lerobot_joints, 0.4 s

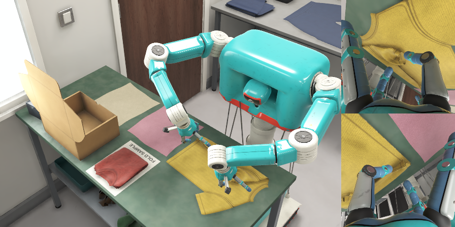R joints 92 42 -96 94 -59 80 61, 375 -136 80, -45 0 -89, -89 0 45, 34, tips 0 -24 123, 96 0 109, 0 24 123, -96 0 109. L joints 83 33 -79 69 -70 97 52, 458 134 84, -44 0 -90, 90 0 -44, 35, tips 0 24 123, 92 0 112, 0 -24 123, -95 0 110. Torso joints 412. Base. Camera 1312 677 1257, -54 -54 -64, -69 72 -3
{"right_j1.pos": 92.1, "right_j2.pos": 42.0, "right_j3.pos": -96.0, "right_j4.pos": 94.2, "right_j5.pos": -59.0, "right_j6.pos": 79.7, "right_j7.pos": 61.1, "right_grip.pos": 27, "right_thumb_x.pos": 0.0, "right_thumb_y.pos": -23.5, "right_thumb_z.pos": 122.9, "right_index_x.pos": 96.0, "right_index_y.pos": 0.0, "right_index_z.pos": 108.7, "right_middle_x.pos": 0.0, "right_middle_y.pos": 24.0, "right_middle_z.pos": 123.3, "right_ring_x.pos": -96.0, "right_ring_y.pos": 0.0, "right_ring_z.pos": 108.8, "left_j1.pos": 83.2, "left_j2.pos": 32.7, "left_j3.pos": -79.4, "left_j4.pos": 68.6, "left_j5.pos": -69.8, "left_j6.pos": 97.2, "left_j7.pos": 51.8, "left_grip.pos": 27, "left_thumb_x.pos": 0.0, "left_thumb_y.pos": 23.8, "left_thumb_z.pos": 123.2, "left_index_x.pos": 91.9, "left_index_y.pos": 0.0, "left_index_z.pos": 112.3, "left_middle_x.pos": 0.0, "left_middle_y.pos": -24.2, "left_middle_z.pos": 123.2, "left_ring_x.pos": -95.1, "left_ring_y.pos": 0.0, "left_ring_z.pos": 109.6, "t1.pos": 412.0, "forward.pos": 0.0, "left.pos": 0.0, "turn_left.pos": 0.0}

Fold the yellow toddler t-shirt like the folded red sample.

{"right_j1.pos": 98.0, "right_j2.pos": 45.5, "right_j3.pos": -94.8, "right_j4.pos": 96.9, "right_j5.pos": -64.5, "right_j6.pos": 77.7, "right_j7.pos": 63.7, "right_grip.pos": 27, "right_thumb_x.pos": 0.0, "right_thumb_y.pos": -23.7, "right_thumb_z.pos": 123.3, "right_index_x.pos": 96.3, "right_index_y.pos": 0.0, "right_index_z.pos": 108.5, "right_middle_x.pos": 0.0, "right_middle_y.pos": 23.9, "right_middle_z.pos": 123.3, "right_ring_x.pos": -96.3, "right_ring_y.pos": 0.0, "right_ring_z.pos": 108.5, "left_j1.pos": 87.9, "left_j2.pos": 36.4, "left_j3.pos": -78.5, "left_j4.pos": 73.9, "left_j5.pos": -75.1, "left_j6.pos": 93.0, "left_j7.pos": 54.7, "left_grip.pos": 27, "left_thumb_x.pos": 0.0, "left_thumb_y.pos": 24.1, "left_thumb_z.pos": 123.7, "left_index_x.pos": 95.4, "left_index_y.pos": 0.0, "left_index_z.pos": 108.9, "left_middle_x.pos": 0.0, "left_middle_y.pos": -24.7, "left_middle_z.pos": 123.6, "left_ring_x.pos": -96.5, "left_ring_y.pos": 0.0, "left_ring_z.pos": 108.8, "t1.pos": 411.9, "forward.pos": 0.2, "left.pos": 0.0, "turn_left.pos": 0.0}
